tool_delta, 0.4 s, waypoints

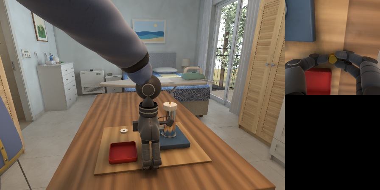R 16 366 429, 0 100 0, 13 0 -99, 18, tips 0 -24 159, 15 17 160, -15 16 160. Base. Camera 1197, 0 28 96, 100 1 0

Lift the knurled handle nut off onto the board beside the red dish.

R500500472500500501539t500483506i500523508m500525508 B500500500
